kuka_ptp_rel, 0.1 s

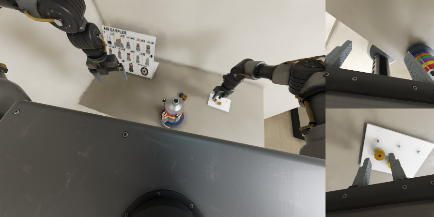R joints 80 26 -125 69 -50 5 -59, 566 -301 53, -1 0 -100, 30 -95 0, 37. L joints 116 49 -119 133 -72 6 7, 400 320 317, 0 0 -100, 29 -96 0, 110. Torso joints 880. Base. Camera 108 12 751, 39 8 -92, 20 -98 0

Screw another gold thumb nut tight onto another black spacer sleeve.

R: PTP_REL {A1 -0.78, A2 -0.47, A3 -0.15, A4 -1.29, A5 0.53, A6 0.24, A7 -0.45}
L: PTP_REL {A1 -0.02, A2 0.04, A3 -0.02, A4 -0.03, A5 0.01, A6 -0.02, A7 -0.07}
